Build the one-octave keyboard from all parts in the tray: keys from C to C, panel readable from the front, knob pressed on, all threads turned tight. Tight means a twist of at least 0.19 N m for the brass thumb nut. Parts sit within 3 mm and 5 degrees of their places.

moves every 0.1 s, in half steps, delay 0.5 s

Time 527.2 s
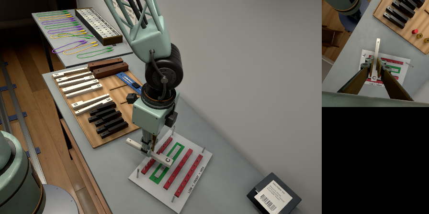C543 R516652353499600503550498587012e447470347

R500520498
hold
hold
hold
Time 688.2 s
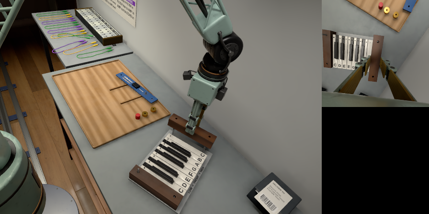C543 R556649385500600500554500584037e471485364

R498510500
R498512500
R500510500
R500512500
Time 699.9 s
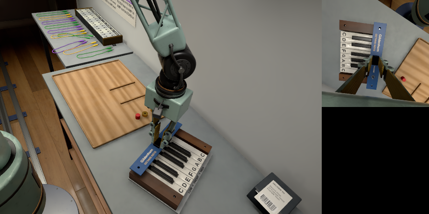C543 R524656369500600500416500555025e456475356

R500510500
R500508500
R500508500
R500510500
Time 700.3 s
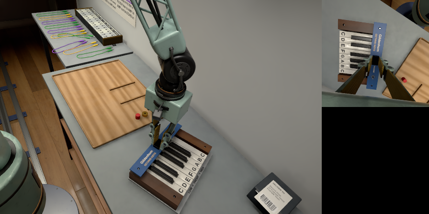C543 R524658369500600500416500555025e458476356

R500510500
hold
R502500502502498500500
hold
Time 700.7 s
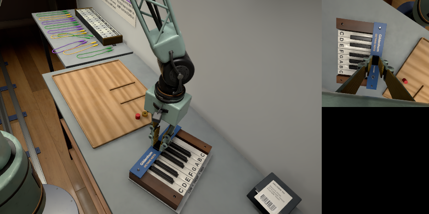C543 R524660369500600500416500555025e460477357

hold
R498502500500500500510
R498502500500502500505
R500502500
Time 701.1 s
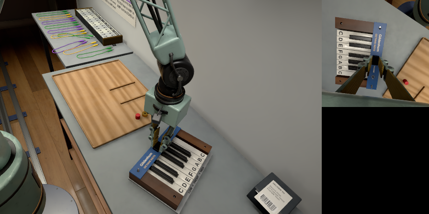C543 R524662369500600500416500555025e461478357

hold
hold
hold
R500486500
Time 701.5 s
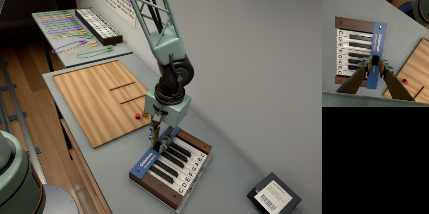C543 R524662369500600500416500554025e461478357

R499472504500498500500
R494466523500488500500
R486470544500474500500
R482478562500450500500
R480486570500426500500
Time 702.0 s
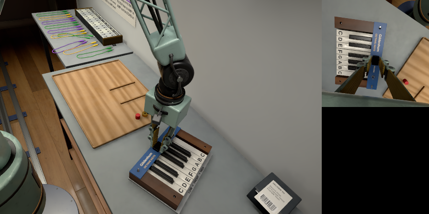C543 R524662369500600500416500555030e462478357

R482494572500412502500
R480496570502408502508
R481498568504406503500
R481498568504408501500
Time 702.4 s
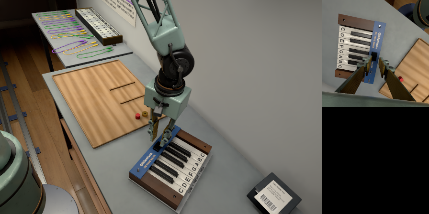C543 R523656374500600500412500547030e456475358

R483500568502408500500
R483504568502408500500
R483508568504408503500
R483512566504410503500
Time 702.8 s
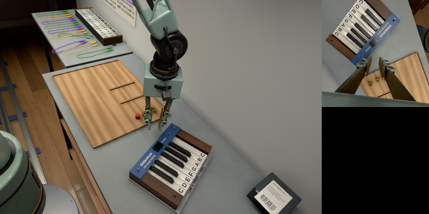C543 R519654389500600499401500489031e452475366

R481520568504412503500
R481530566502418500500
R485540552502440500500
R492546537504466501500
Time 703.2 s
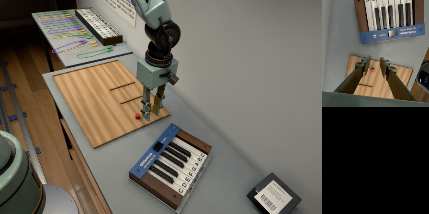C543 R515654401500600498425499434038e450475374

R497542518504486501500
R499528506
R498514500
hold
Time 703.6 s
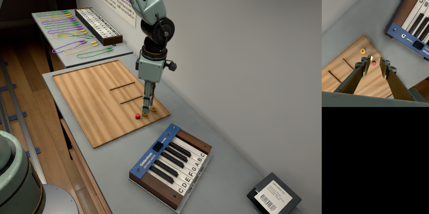C543 R511658417500600498489498401038e451478383

hold
hold
R500506500
R500512500
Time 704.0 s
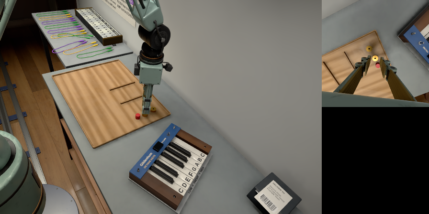C543 R510666423500600499505499400038e456482389

R500520500
R500522500
R500522500502500500500
R500518500
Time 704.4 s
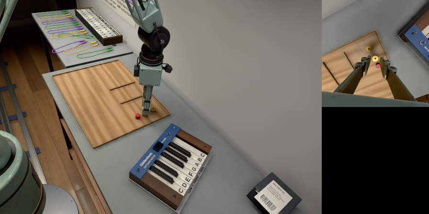C543 R510667422500600500505500400038e456482389

R500510500
R500506500
R500502500
R500502500
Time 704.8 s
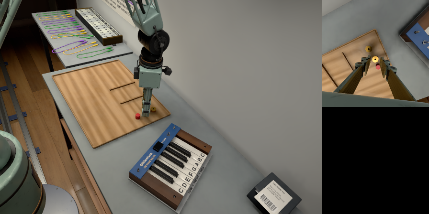C543 R510670422500600500505500400038e459484390

hold
R500500500500500500482
hold
hold
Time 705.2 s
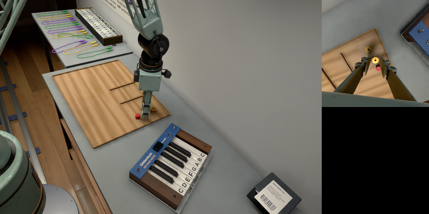C543 R510673422500600500505500400038e461486391

hold
hold
hold
R500500500500500500492
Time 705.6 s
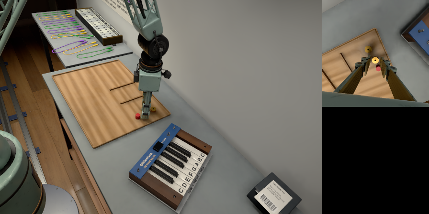C543 R510673422500600500505500400035e461486391

hold
hold
R500484500
R500466498
R499438492500502500500
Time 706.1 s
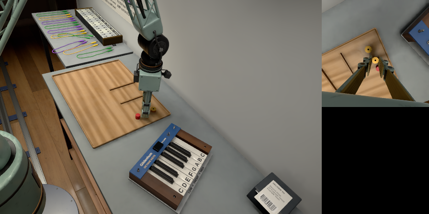C543 R510673422500600500505500400025e461486391

R499420480
R499412459500506502500
R498420437498510502500
R498438413498512502500
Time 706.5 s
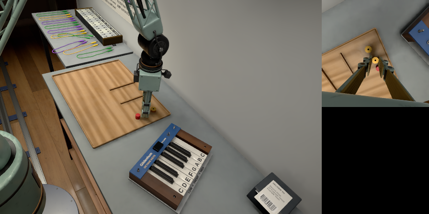C543 R510672422500600500505500400025e460485391

R497454394498512502500
R498474380498512502500
R495486371496514501500
R497496370494514501500
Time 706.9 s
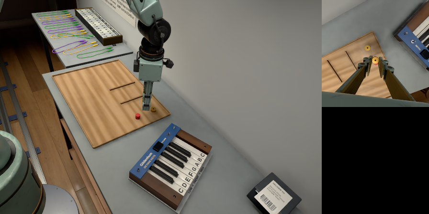C543 R509657418501600501502501400025e450477382

R495502369494514501500
R495504369494514501500
R495506369494514501500
R496512378494512501500
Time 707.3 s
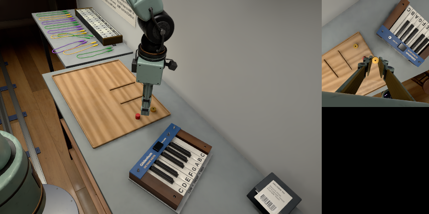C543 R509646397500600502494502400025e441470366

R496520390492508501500
R496528412492506501500
R496536439
R497536467
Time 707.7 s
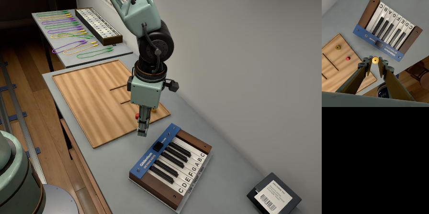C543 R508646370500600503484503401025e438467353

R500530488
R500516500
hold
R498500500
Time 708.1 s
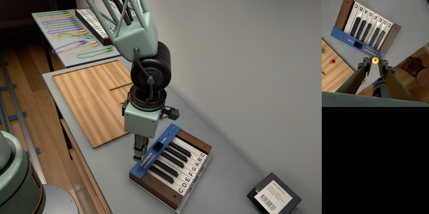C543 R507649347499600503477503403025e441468343

hold
hold
hold
R500502500
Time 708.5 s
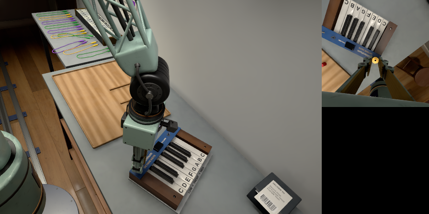C543 R507655343499600500477500403025e446470342

R500504500500500498500
R500506500
R500508500
R500508500
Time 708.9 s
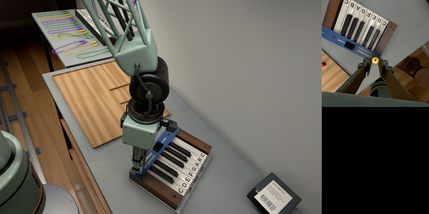C543 R507655343499600500477500403025e446470342

R500508500
R500508500
R500508500
R500508500
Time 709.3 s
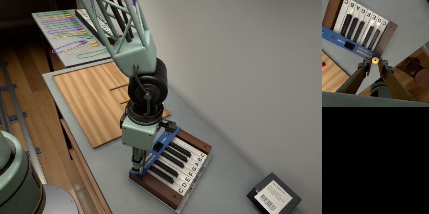C543 R507656343500600500477500403025e447470342

R500508500
R500506500
R500500500
hold
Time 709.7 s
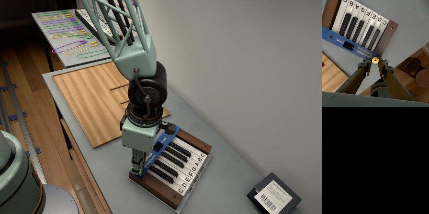C543 R507658343500600500477500403025e449471342

hold
hold
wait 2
R500500500500534500500
R500500500500568500500
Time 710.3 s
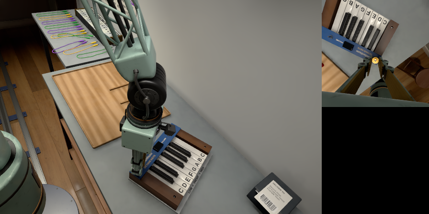C543 R507659343500600500477500403025e449471342

R500500500500580500500
R500500500500580500500
R500500500500580500500
R500500500500582500500
R500500500500582500500
R500500500500582500500
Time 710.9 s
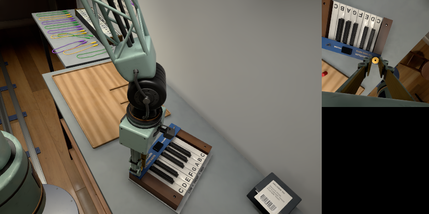C543 R507659343500600500454500411025e449471342

R500500498500580500500
R500500498500580500500
R500500500500582500500
R500500500500582500500
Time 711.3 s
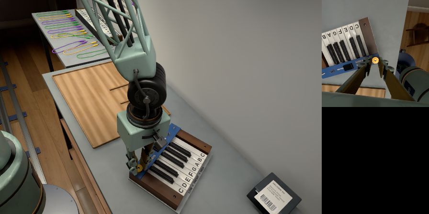C543 R507659343500600500412500453025e449471342

R500500500500582500500
R500500498500582500500
R500500500500582500500
R500500500500582500500
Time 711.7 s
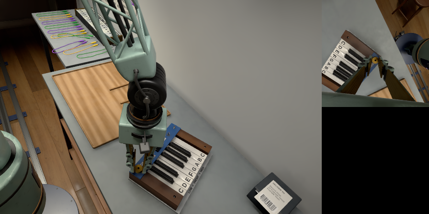C543 R507659343500600500401500511025e449471342

R500500500500580500500
R500500500502580500500
R500500500500582500500
R500500500500582500500
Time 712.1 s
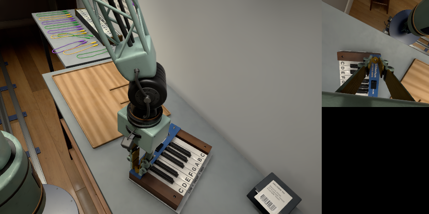C543 R507659343500600500420500560025e449471342

R500500500502582500500
R500498500502582500500
R500498500500582500500
R500498500500582500500
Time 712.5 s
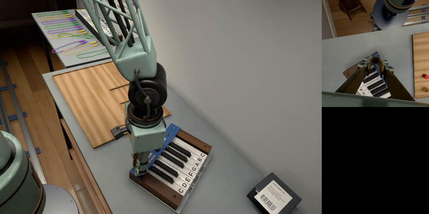C543 R507659343500600500475500597025e450471342

R500498500500582500500
R500498500500580500500
R500498500500580500500
R500498500500582500500
